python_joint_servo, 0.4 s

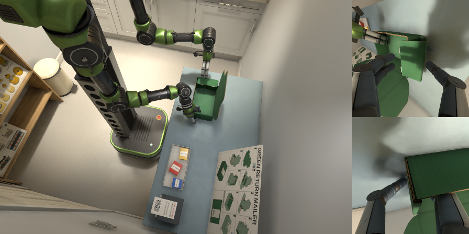R joints -30 -3 88 -40 -81 -47, 492 -82 922, 45 15 -88, -6 99 14, 12, tips 0 -15 144, 12 14 145, -12 14 145. L joints 5 0 100 0 -94 -95, 485 170 1006, 8 -63 -77, 7 78 -63, 64, tips 0 41 146, 12 -40 146, -12 -40 146. Torso joints 835. Base. Camera 476 -634 2105, -8 40 -91, 97 22 1
right.servo_j([-0.516, -0.059, 1.531, -0.703, -1.418, -0.818])
right.gripper.move(0.012)
right.move_thumb(0.000, -0.015, 0.144)
right.move_index(0.012, 0.014, 0.145)
right.move_middle(-0.012, 0.014, 0.145)
left.servo_j([0.091, 0.003, 1.739, -0.006, -1.635, -1.663])
left.gripper.move(0.064)
left.move_thumb(0.000, 0.041, 0.146)
left.move_index(0.012, -0.040, 0.146)
left.move_middle(-0.012, -0.040, 0.146)
torso.move(0.835)
base.move(0.000, 0.000, 0.000)

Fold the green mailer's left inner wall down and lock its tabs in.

right.servo_j([-0.517, -0.057, 1.523, -0.704, -1.415, -0.814])
right.gripper.move(0.010)
right.move_thumb(0.000, -0.014, 0.146)
right.move_index(0.012, 0.013, 0.147)
right.move_middle(-0.012, 0.012, 0.146)
left.servo_j([0.036, -0.003, 1.660, -0.021, -1.556, -1.590])
left.gripper.move(0.065)
left.move_thumb(0.000, 0.041, 0.145)
